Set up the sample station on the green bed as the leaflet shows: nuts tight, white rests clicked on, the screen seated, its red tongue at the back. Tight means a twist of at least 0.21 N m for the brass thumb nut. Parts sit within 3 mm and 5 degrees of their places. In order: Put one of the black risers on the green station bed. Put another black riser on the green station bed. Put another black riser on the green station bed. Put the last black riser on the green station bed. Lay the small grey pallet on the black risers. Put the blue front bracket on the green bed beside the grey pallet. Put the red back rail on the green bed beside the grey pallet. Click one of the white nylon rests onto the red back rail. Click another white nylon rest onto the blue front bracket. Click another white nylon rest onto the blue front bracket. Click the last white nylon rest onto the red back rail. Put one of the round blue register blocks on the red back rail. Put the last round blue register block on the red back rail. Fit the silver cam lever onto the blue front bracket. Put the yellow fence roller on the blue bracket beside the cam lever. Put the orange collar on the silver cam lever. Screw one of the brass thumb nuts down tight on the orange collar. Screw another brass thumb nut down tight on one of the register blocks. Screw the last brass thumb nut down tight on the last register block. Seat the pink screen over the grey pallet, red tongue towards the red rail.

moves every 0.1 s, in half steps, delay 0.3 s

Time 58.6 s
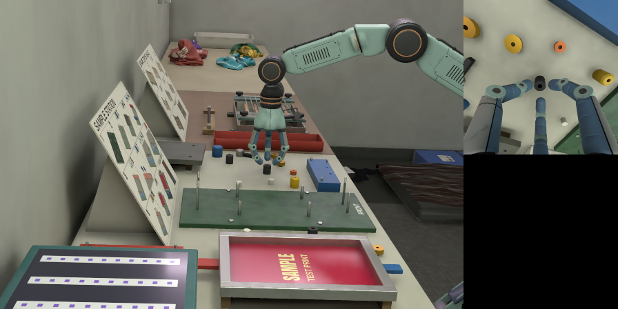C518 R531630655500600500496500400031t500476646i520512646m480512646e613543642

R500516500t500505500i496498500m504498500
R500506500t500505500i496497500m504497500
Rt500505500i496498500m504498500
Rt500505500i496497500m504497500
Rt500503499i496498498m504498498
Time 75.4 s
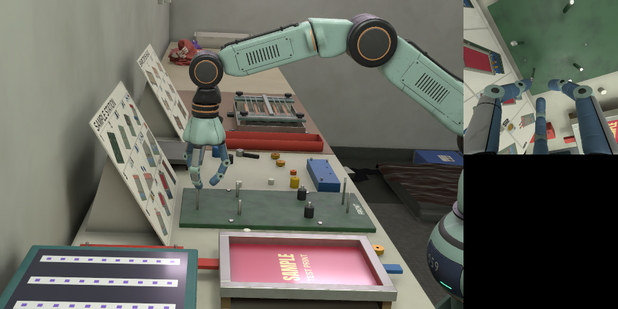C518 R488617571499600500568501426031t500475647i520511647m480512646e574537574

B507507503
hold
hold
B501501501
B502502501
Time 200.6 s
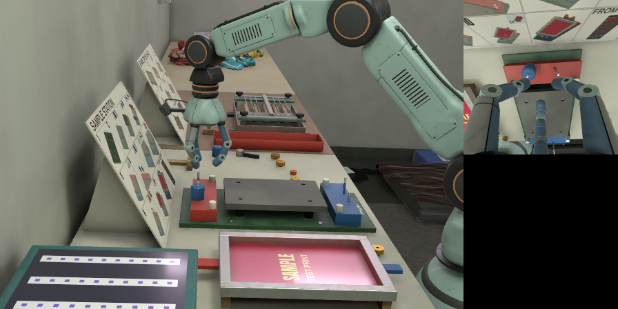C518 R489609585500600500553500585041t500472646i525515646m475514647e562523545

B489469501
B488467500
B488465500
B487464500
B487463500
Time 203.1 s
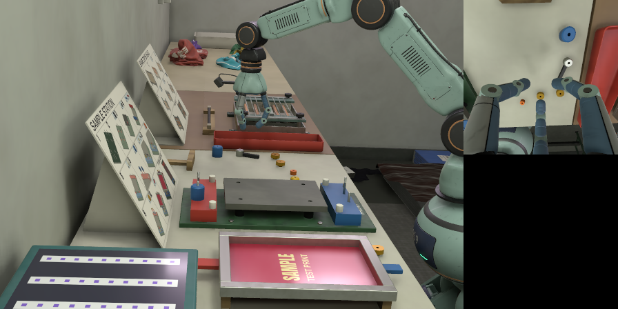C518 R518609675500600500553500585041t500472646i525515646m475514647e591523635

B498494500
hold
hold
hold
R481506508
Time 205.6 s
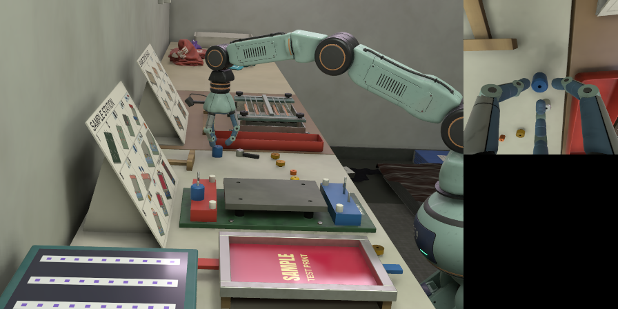C518 R496629691500600500554500584041t500472646i525515646m475514647e573555652

Rt500506500i495497500m505497500
R500502500t500506500i495497500m505497500
Rt500501500
Rt500504498i495497498m505497498
Rt500512494i486492492m514492492
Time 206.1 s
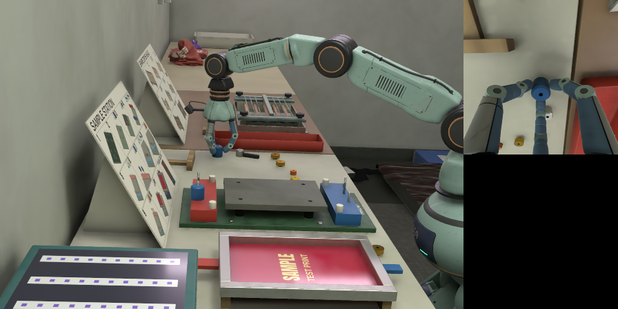C518 R496634691500600500554500584030t500478647i521512647m481511647e572557652

Rt500519491i478487487m522487486
Rt500521490i476487486m524486485
Rt500520490
R500494498
R499476490i477487486
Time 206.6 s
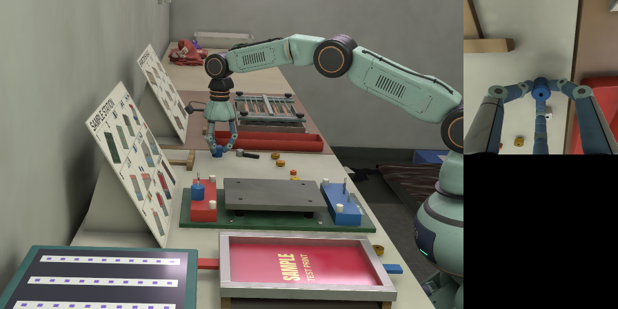C518 R496634691500600500554500584025t500479646i519510646m483510646e572557652

R497456476500498500500
R496450448
R493452420500498498500
R490460405500496498500
R489468401
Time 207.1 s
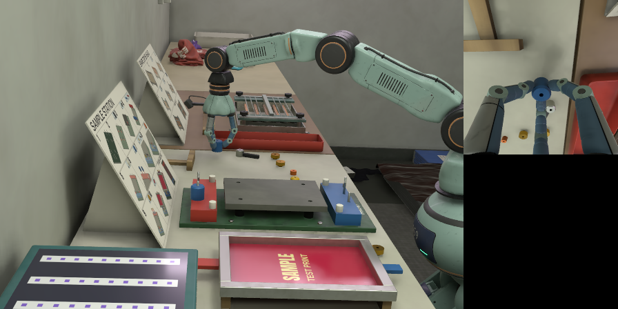C518 R495629689500600500553500585025t500480646i519511646m483510646e573554651

R491472398500498500500
R491476398500496500500
R491478396
R491480398500496500500
R489480399i476488486m522485486
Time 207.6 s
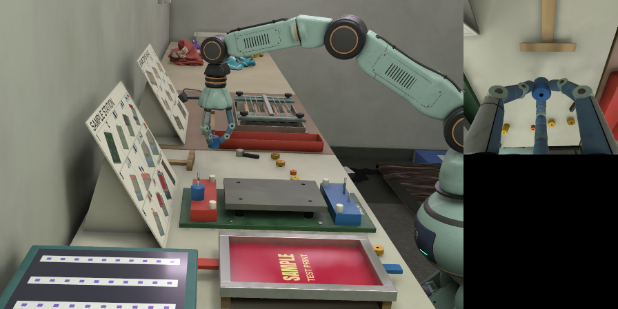C518 R493619664500600500551500586025t500480646i519511646m483510646e575542638

R491482398498498500500
R491484396498496500500
R491484396
R491486398500496498500
R489486397
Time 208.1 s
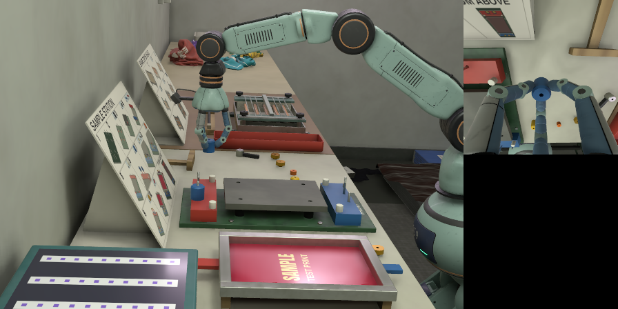C518 R490613633500600500548500588025t500480646i519511646m483510646e576538625

R489488399498498500500
R491488400498496500500
R492490410
R493496430500498500500
R496508460
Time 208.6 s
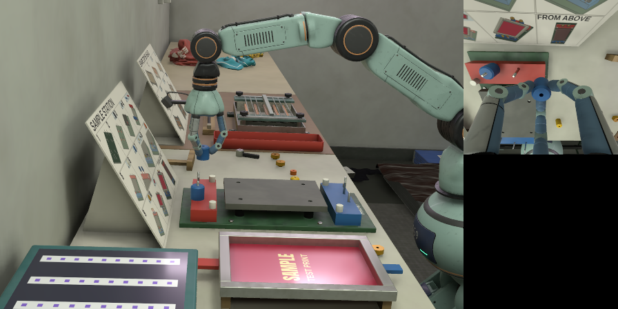C518 R487609605500600500545500589025t500480646i519511646m483510646e574540613

R499518488
hold
R500504502
R500500500
hold
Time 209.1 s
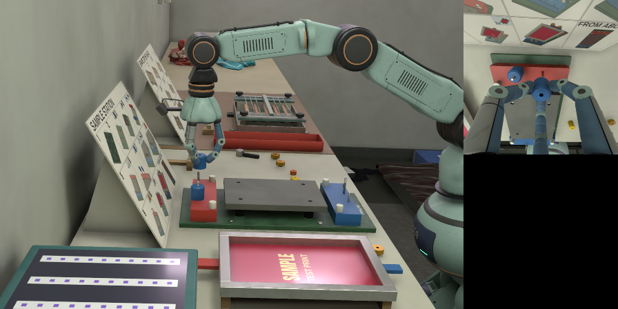C518 R486611592501600500544499590025t500480646i519511646m483510646e571545605

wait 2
R500504502
R498508504
R496510504
R496510502
R498510502
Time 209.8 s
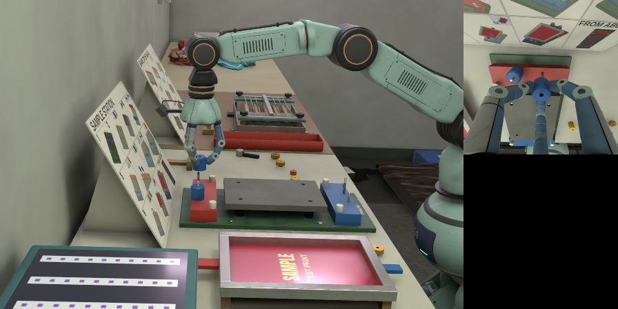C518 R486611593500600500544500590025t500480646i519511646m483510646e572545606

R500510500
R500510500
R500506500
R500502500
hold
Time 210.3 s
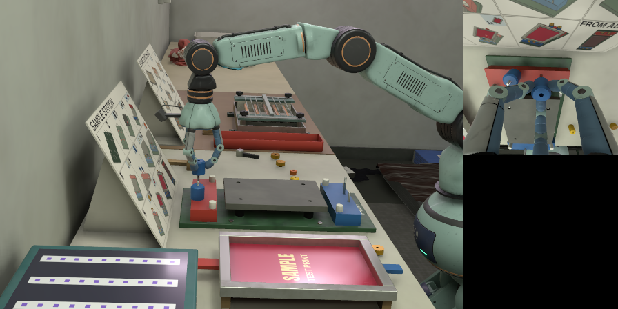C518 R485614593500600500544500590025t500480646i519511646m483510646e571546606

hold
R500516500
R500530500
R500536500
R502536500t500514494i482490490m517488490
R502526500t500505498i494496497m506496497
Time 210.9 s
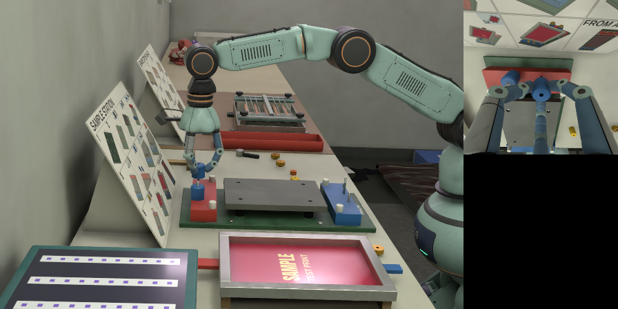C518 R485616593500600500544500590025t500480646i519511646m483510646e571546606

R500514500t500499500i501500500m499500500
Rt500497500i502502500m497502500
R500502500t500495500i504503500m496502500
Rt500493500i505503500m494504500
Rm495503500
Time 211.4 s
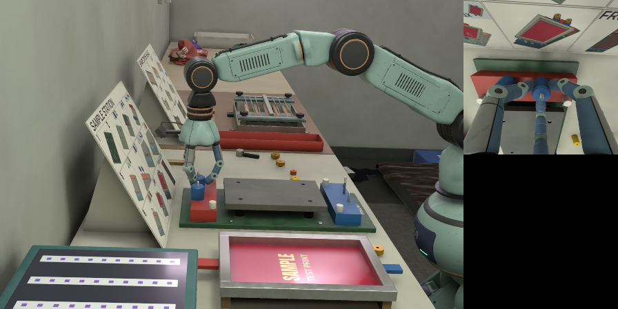C518 R486624593500600500544500590028t500478646i520512646m481511647e570548606

Rt500497500i502501500
Rm499500500
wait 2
R500472500
R500444502500498500500
R504430516500488500500
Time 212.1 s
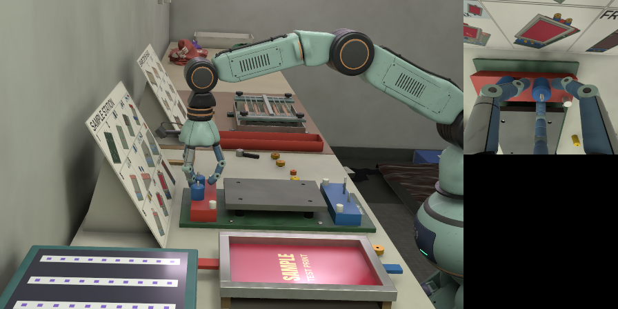C518 R486624593500600500544500590041t500471646i525515646m475514647e570547606

R510436535500474500500t500504500i496498500m503498500
R517464567500452500500t500505499i494496498m506497498
R524494594500430500500t500503500i497498500m503498500
R527508606500422500500t500506498i493495497m508496497
R529508605500420500500t500499501i501501501m499501501
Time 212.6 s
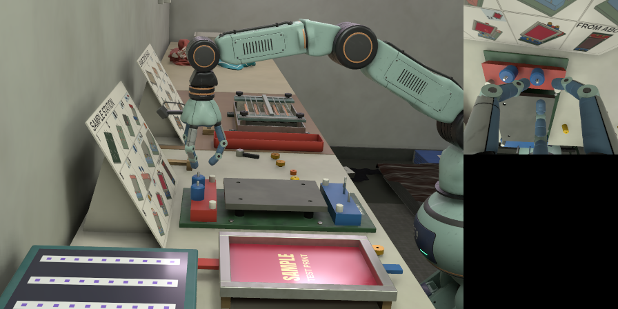C518 R486611597500600500535500594040t500472646i524514646m476514647e572543608

R529508605500420498500t500505499i494496498m506497498
R530510607500418498500t500498501i503502502m497502502
R527512606500420500500
R527512606500420500500
R527512604500420500500
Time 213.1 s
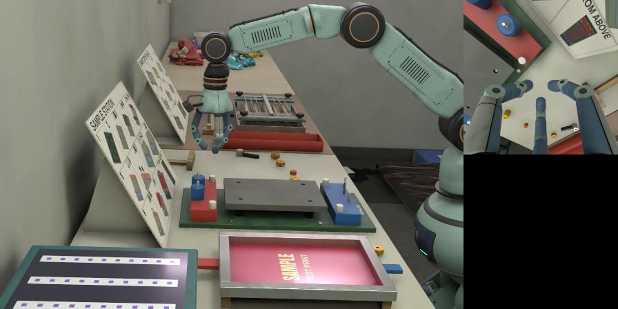C518 R494612624500600500466500594028t500477646i519511645m481511645e579533620

R527514604500420500500
R527514606500418500500
R529516605500420500500
R529516605502420500500
R527518606502420500500
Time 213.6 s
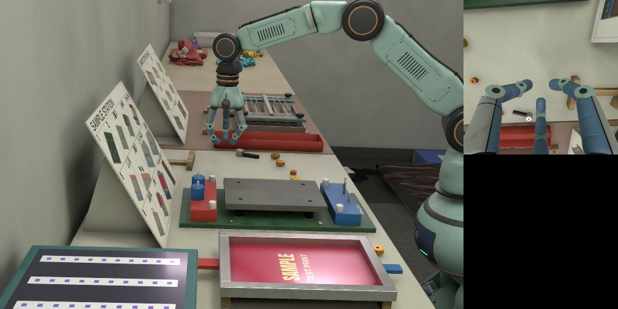C518 R501615653499600500411500545032t500476646i521512647m479512647e583530631

R527522604500420500500
R527526600500424500500
R521530586500434500500
R517534565502450500500
R510532535502472502500
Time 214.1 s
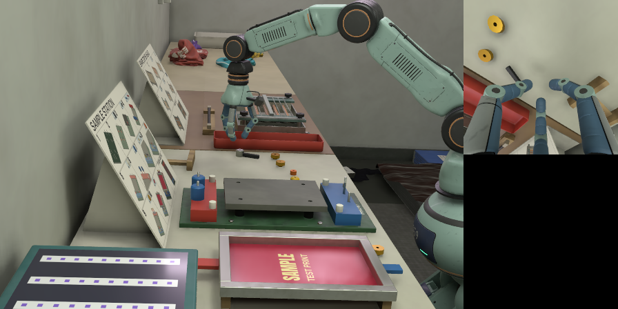C518 R509620681500600499404500472032t500476646i521512647m479512647e584533644

R503526512502490502500
R500514502
R500504500500500500500
hold
hold
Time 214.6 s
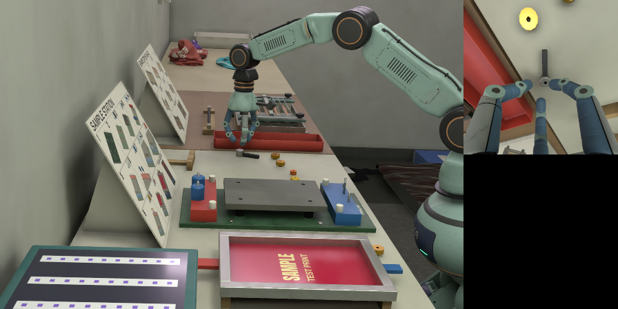C518 R513628696500600500421500438032t500476646i521512647m479512647e583538652

hold
R497510490500498500500
R494522483500496500500
R495530487500496498500
R498530496t500504500i495497500m505497500
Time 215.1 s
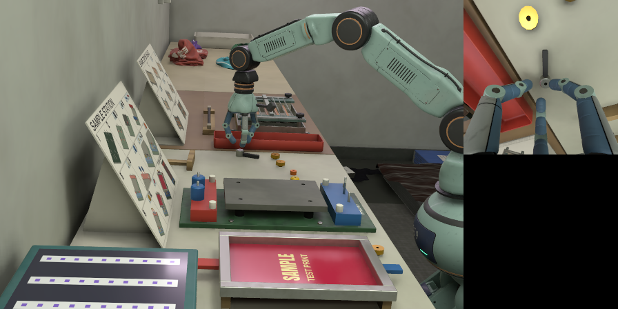C518 R513629696499600500422500438032t500476646i521512647m479512647e583538652

R500524500
R502516500t500505500
Rt500505500i495497500m505497500
Ri495497500m505497500
Rt500499500i498499500m500499500
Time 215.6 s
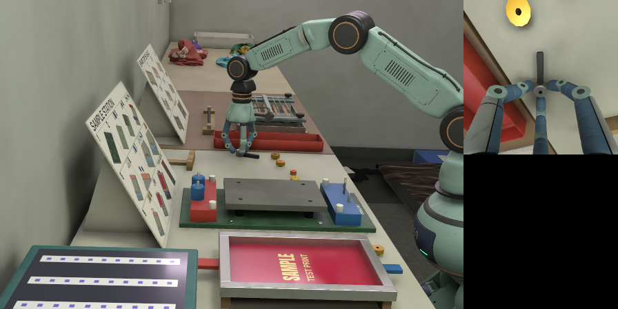C518 R512636694500600500423500436025t500479646i518510647m483510647e581541652

Rt500507497i491495495m510494495
Rt500514492i482490488m518489488
Rt500521490i476486484m525486483
Rt500520490i478487485
Rt500514493i485491491m516489490
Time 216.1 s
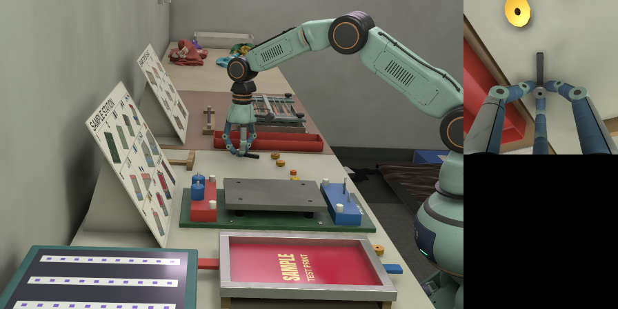C518 R513636694500600500423500436020t500481647i515508647m485509647e581541652

R500496498t500513494
R505478489500494502500
R516458476500486500500i485491491m515488490
R533450450500472500500
R546454425500458500500t500515493m516488490
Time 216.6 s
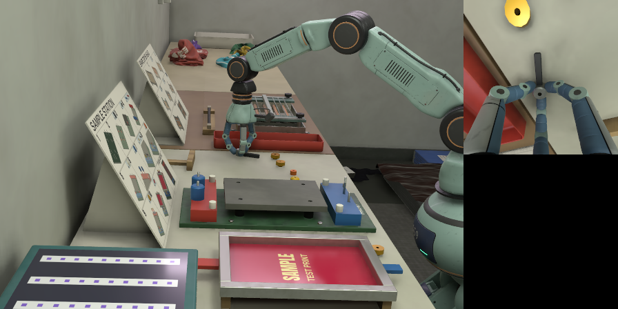C518 R513636694500600500423500436018t500482646i514508646m486509646e581541652

R555462412500450500500t500517492i482489489m519487488
R557470411500448498500t500519490i480488487m521485486
R559476409500446498500i479487486m522485485
R557478409498448498500m521484485
R558480407498448498500t500519490
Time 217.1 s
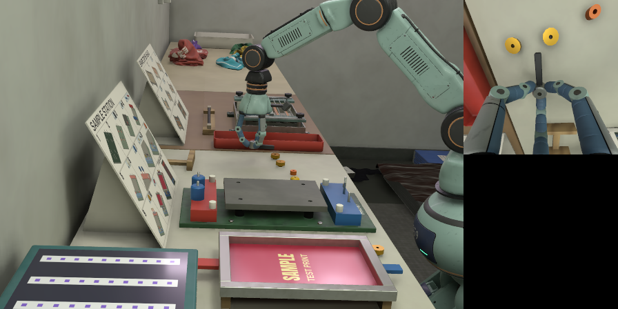C518 R523624676499600501449500414018t500482646i514508646m486509646e591524641

R558480407500446498500
R558482407500446498500
R557484409498448498500
R557486409498448498500
R557486409500448498500
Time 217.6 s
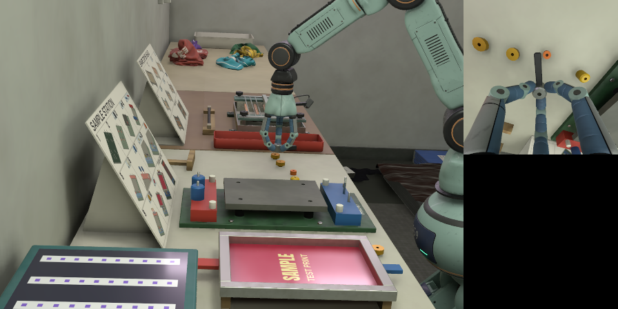C518 R539619651499600501497501400017t500482646i513508646m486509646e606510627

R558486407500448498500
R556486407498446498500
R556486407498446498500
R556488407498448498500
R557488409498448498500i480487487m520483485
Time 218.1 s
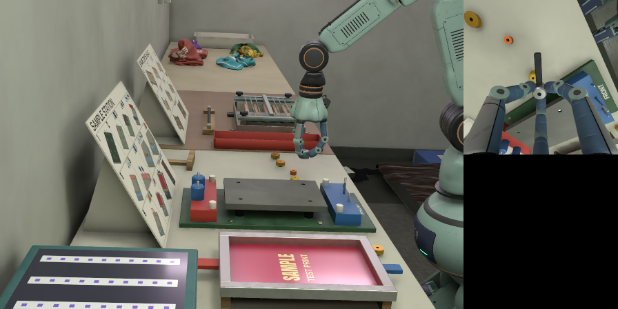C518 R555615626499600501545502411017t500482646i513508646m486509646e623502618

R555490412498448498500
R550492420498454498500
R539494435498464498500
R522506463498480498500
R507518487
